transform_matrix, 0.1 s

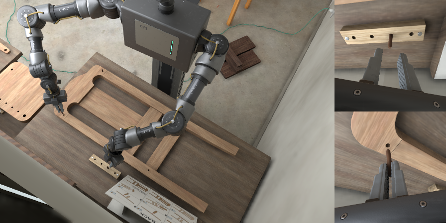R 509 -384 106, 27 21 -94, -61 79 0, 7. L 644 5 112, 30 -16 -94, 46 89 0, 26. Base. Camera 881 326 1551, -40 -12 -91, -43 90 7
right matrix: -0.743 -0.613 0.268 0.509 -0.577 0.790 0.207 -0.384 -0.339 -0.001 -0.941 0.106; gripper: 0.007
left matrix: -0.836 0.458 0.302 0.644 0.430 0.889 -0.159 0.005 -0.341 -0.003 -0.940 0.112; gripper: 0.026
base: 0.000 0.000 0.000

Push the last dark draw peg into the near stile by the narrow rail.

right matrix: -0.743 -0.613 0.268 0.509 -0.577 0.790 0.207 -0.384 -0.339 -0.001 -0.941 0.091; gripper: 0.000
left matrix: -0.835 0.458 0.304 0.654 0.430 0.889 -0.159 -0.001 -0.343 -0.002 -0.939 0.082
